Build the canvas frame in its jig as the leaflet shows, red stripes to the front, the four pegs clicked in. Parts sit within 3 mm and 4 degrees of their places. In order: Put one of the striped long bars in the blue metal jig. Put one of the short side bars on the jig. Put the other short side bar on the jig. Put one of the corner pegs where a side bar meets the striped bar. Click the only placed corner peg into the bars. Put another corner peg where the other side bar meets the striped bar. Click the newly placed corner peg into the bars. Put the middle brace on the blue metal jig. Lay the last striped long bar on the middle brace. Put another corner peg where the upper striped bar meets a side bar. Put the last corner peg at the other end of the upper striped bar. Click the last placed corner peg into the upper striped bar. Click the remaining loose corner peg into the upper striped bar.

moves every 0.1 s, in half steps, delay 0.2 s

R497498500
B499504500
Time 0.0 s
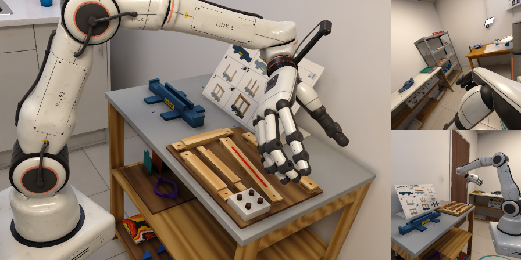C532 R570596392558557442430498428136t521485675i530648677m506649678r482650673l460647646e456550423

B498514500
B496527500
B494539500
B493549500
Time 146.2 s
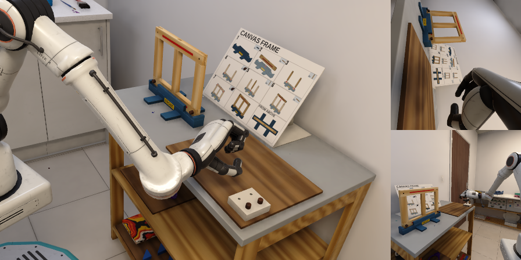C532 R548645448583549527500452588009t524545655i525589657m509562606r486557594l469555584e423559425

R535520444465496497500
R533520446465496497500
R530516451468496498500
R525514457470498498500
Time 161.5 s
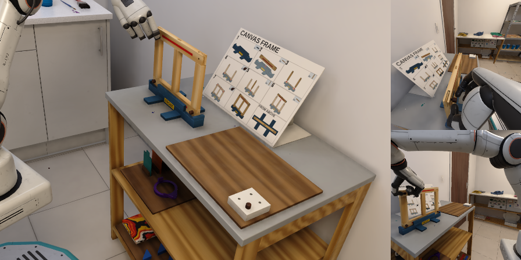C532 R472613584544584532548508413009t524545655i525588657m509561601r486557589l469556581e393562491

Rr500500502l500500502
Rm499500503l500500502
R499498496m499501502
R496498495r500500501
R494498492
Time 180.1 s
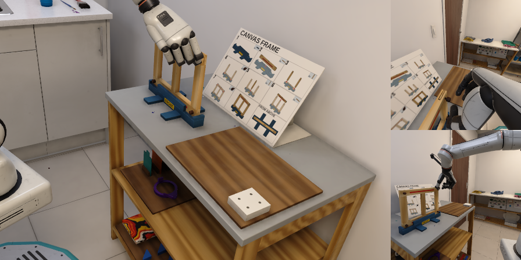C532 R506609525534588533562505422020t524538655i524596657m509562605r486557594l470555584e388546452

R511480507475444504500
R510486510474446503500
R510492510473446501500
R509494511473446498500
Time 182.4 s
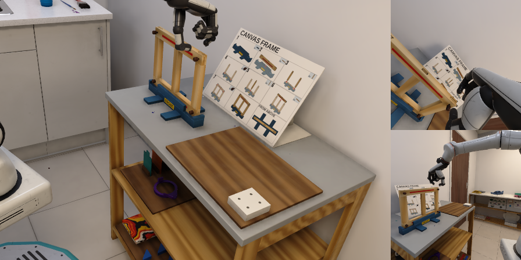C532 R512602531524596485580488558029t523532655i523601656m509562605r486557594l470555584e391547452

R509538493
R509536493
R505526493
R503518495
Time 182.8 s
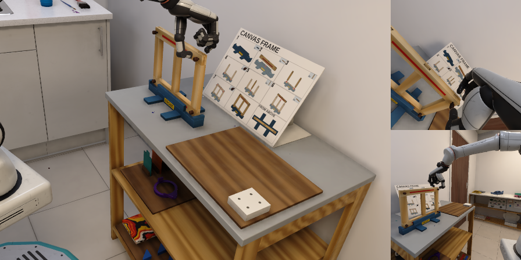C532 R514609530524596485580489558029t523532655i523601656m509562605r486557594l470555584e392547452

R502508496
hold
hold
Rt501506500i500497500
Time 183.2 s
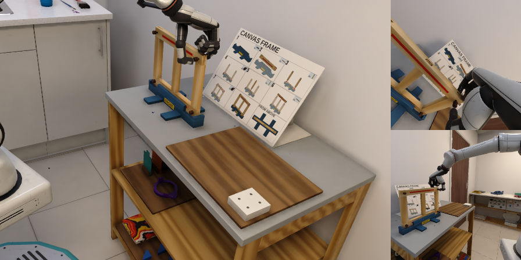C532 R515612529524596485580488558029t523532655i523601656m509562605r486557594l470555584e392547452

Rt502512500i501492501
Rt501513500i501489501
Rt500503500i500496500
Rt500502498i501496497m500500499r500500498l500500499
R499500498t501510494i502488493m500500495r500500496l500501497
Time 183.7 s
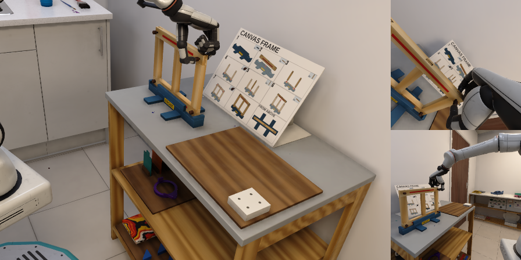C532 R515612529524596486580488558017t524541656i524595658m509562605r486557594l470555584e392547452

Rt502520491i504481490r500500496l501500496
Rt503521491i504480491m500500495r500500496l501501496
Rt503523491i504479491m500500496r500500496l501501496
Rm500500496r500501496l501501497
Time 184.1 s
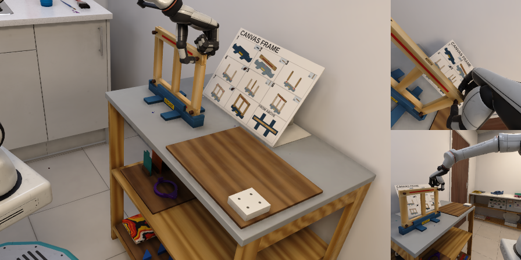C532 R515612529524596485580488558013t524543653i525592654m509562600r486557589l470556580e392547452

Rt502520492i503481492m500500496r500501496l500501497
Rt502520492m500500496r500501496l500501497
Rm500500496r500501496l500501497
Rm500500496r499501496l500501497
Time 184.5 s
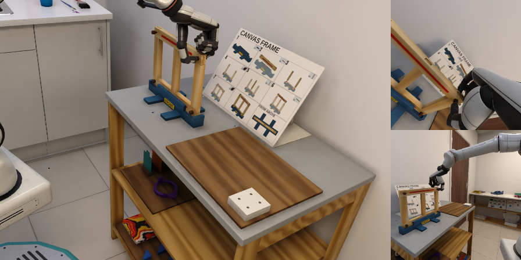C532 R515612529524596485580488558010t525546653i525591655m509562594r486558584l470557576e392547452

hold
Rt501514494i502486494m500501498
Rt500505498i500495498m500500501r500500501l500500501
Rt500499500i500500501m500500502
Rt500499500i500501500r501500501
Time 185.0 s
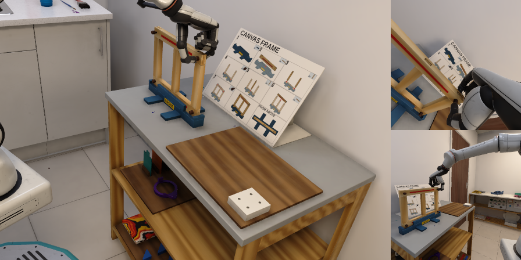C532 R515612529524596485580488558010t525545654i525591655m509563590r486559581l469558573e392547452

Rt500499500i500502500
Rt500499499i500502499
Rt499494500i500504500m500499502r500499502l501499502
Rt499493500i500505500m500499507r499500505l500499502
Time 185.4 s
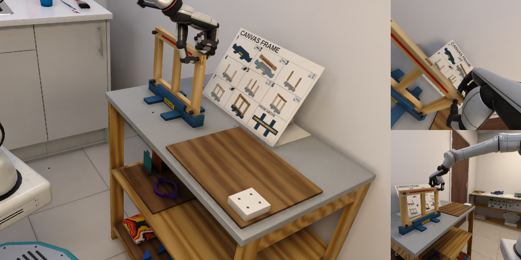C532 R515612529524596485580488558014t525543654i525594656m509563592r487558582l469558574e392547452

Ri499503501m500500509r499499505l501497505
Rm500500509l501497505
Rr500500503l501497504
Rm500500503r500500503l500500502
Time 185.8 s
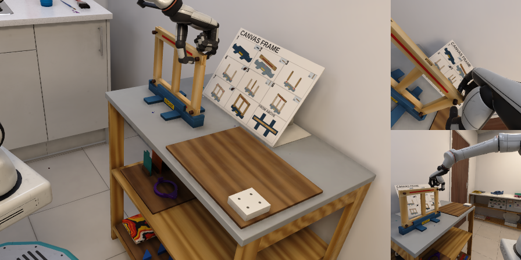C532 R515612529524596486580488558023t524536654i524598656m509562602r486557587l470555579e392547452

Rm500500502r500500503l501500503
Rr500500503
Rr500500503l501500502
Rt499497500i499503500r500500503l500501502
R497490500
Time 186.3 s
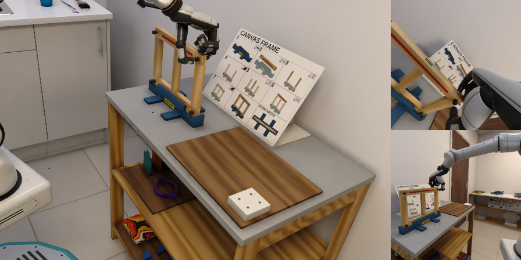C532 R515612529524596486580488558023t524536654i524598656m509562605r486557592l470554583e392547452

R494482502i500502500
R491472502
R490468503
R486468511501498502500
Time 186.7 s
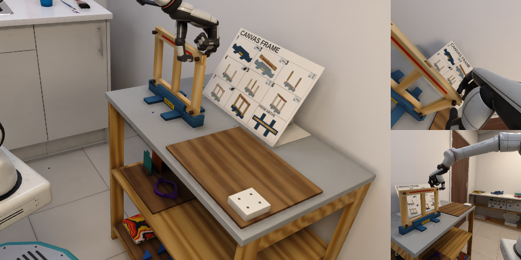C532 R514609530524596486580488558027t523533654i523600656m509562605r486557594l470555585e392547452

R480476523502498503500t500499501i500501500
R469482542505500503500
R458484559507500505500t500499500
R445488579509498505500
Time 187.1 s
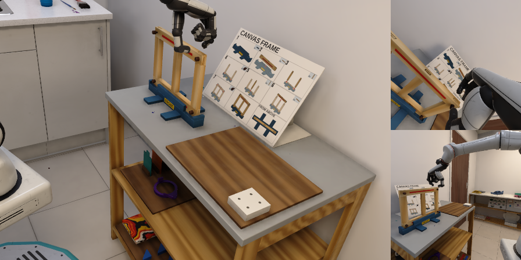C532 R511604534523596487580489559028t523532655i524601656m509562605r486557594l470555585e391547452

R437494591511498507500
R432498597512500508500
R435498598512500508500
R433498599512500508500
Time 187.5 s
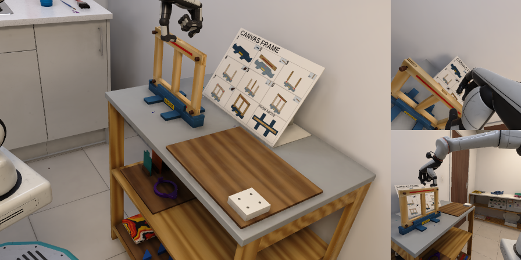C532 R496602555518598495581488558029t523532654i523601656m509562605r486557594l470555585e391548457

R435498595512500508500
R442496584513500507500
R447496572511500507500
R461498551509500505500
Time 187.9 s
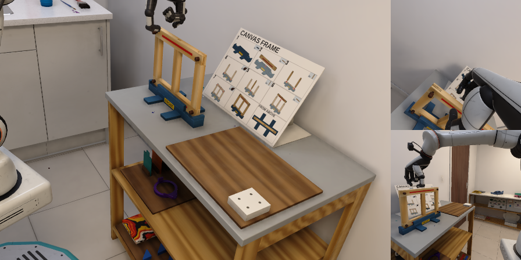C532 R481602576513599502582488556029t523532654i523601656m509562605r486557594l470555585e392549464

R475498535
R488498514
R495498504
hold
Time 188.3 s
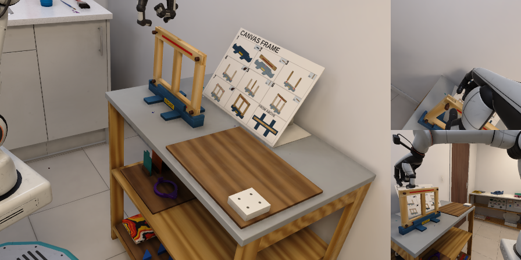C532 R475602585511599506582488556029t523532654i523601656m509562605r486557594l470555585e393550468

R502498496501500502500
hold
R500498497
hold
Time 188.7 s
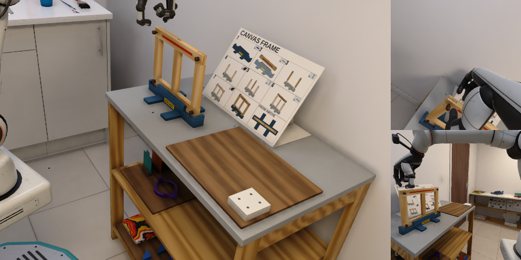C532 R475602585510599506582488556029t523532654i523601656m509562605r486557594l470555585e393551468

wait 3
R502512499
R503528500
R503538500
R504534499
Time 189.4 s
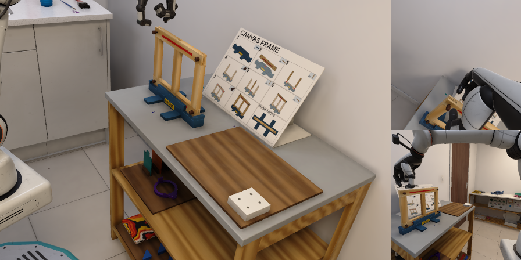C532 R475604585510599506582488556029t523532654i523601656m509562605r486557594l470555585e393551468

R503528498
R502520499
hold
hold
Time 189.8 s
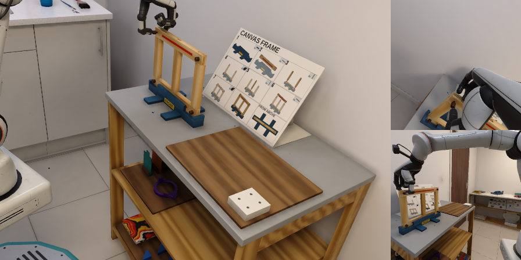C532 R476612586510599506582489556029t523532654i523601656m509562605r486557594l470555585e393551469

Rt501506500i500497500
Rt501511500i501492500
Rt501513500i501488500
Rt500501500i500499500
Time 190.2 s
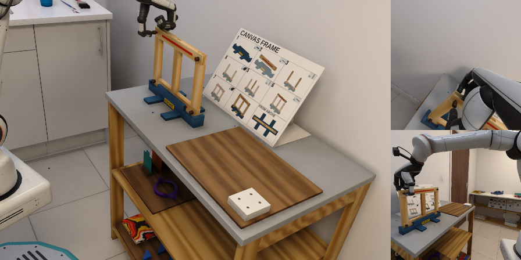C532 R476612586510599506582488556025t524534655i524600656m509562605r486557594l470555585e393551469

Rt500502498i501496497m500500498r500500498l500500498
Rt501511495i502489494m500500496r500500496l501500496
Rt502521492i503481491m500499495r500500496
Rt502521491i503480491m500500495r500500496l501501496
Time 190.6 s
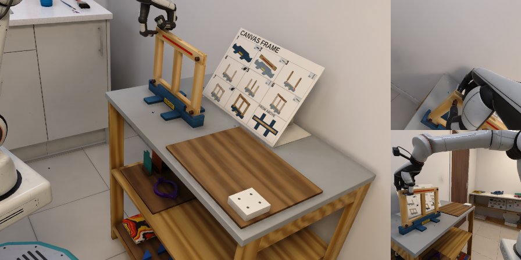C532 R476612586510599506582488556018t524539654i524595656m509562604r486557593l470555584e393551469

Rt503523491i504479491m500500495r500500496l501501496
Rm500500496r500500496
Rt503521492i503482493m500500496r500501496l500501497
Ri503481492m500500496r500501496l500501497
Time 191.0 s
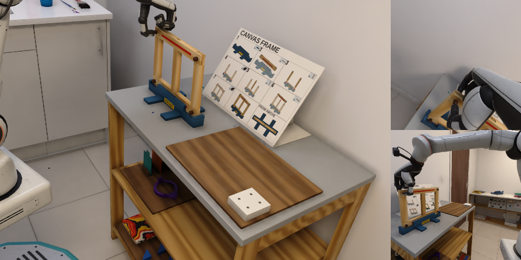C532 R476612586510599506582488556010t524544653i525590654m509562598r486557587l470556578e393551469

Rt503521491m500500496r500501496l500501497
Rm500501496r499501496l500501497
Rt503519491i504482492m500501497
Ri503482492m500502498r499502498l500501498
